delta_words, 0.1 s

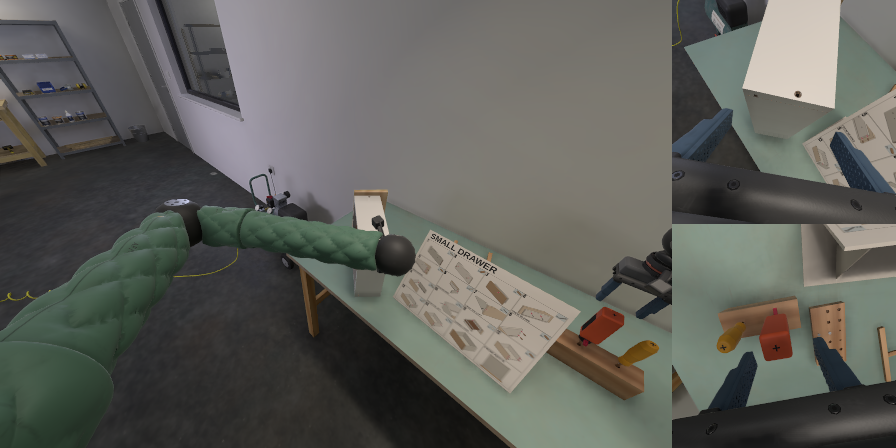R 712 529 339, 0 100 0, -74 0 67, 64. L 121 512 494, 0 72 70, 100 0 0, 110. Base. Camera 803, 0 62 78, 100 0 0

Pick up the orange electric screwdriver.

R right 17 down 11 near 5 cw 3 L left 1 down 8 near 2 tipaway 4 B500500500
